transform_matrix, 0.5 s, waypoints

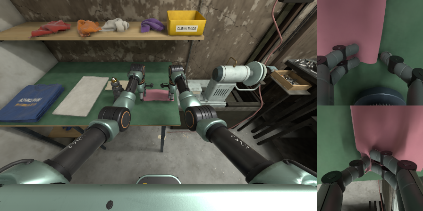R 664 -92 799, 2 1 -100, 100 -3 2, 0, tips 0 -8 147, 12 6 148, -12 7 147. L 664 116 804, 2 -1 -100, -100 3 -2, 32, tips 0 25 145, 12 -25 146, -12 -24 146. Base. Head 0 52. Camera 130 0 1385, 62 0 -79, 0 -100 0
right matrix: 0.025 0.999 0.021 0.664 1.000 -0.026 0.015 -0.092 0.015 0.020 -1.000 0.799; gripper: 0.000; thumb: 0.000 -0.008 0.147; index: 0.012 0.006 0.148; middle: -0.012 0.007 0.147
left matrix: -0.025 -1.000 0.017 0.664 -1.000 0.025 -0.006 0.116 0.006 -0.017 -1.000 0.804; gripper: 0.032; thumb: 0.000 0.025 0.145; index: 0.012 -0.025 0.146; middle: -0.012 -0.024 0.146
base: 0.000 0.000 0.000
head: 0.001 0.900

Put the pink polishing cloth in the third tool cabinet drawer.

right matrix: 0.025 1.000 0.019 0.663 1.000 -0.025 0.015 -0.092 0.015 0.019 -1.000 0.797; thumb: 0.000 0.016 0.133; index: 0.012 -0.014 0.138; middle: -0.012 -0.010 0.139
left matrix: -0.025 -0.999 0.028 0.664 -1.000 0.025 -0.007 0.116 0.007 -0.028 -1.000 0.796; gripper: 0.031; index: 0.012 -0.024 0.146; middle: -0.012 -0.024 0.147
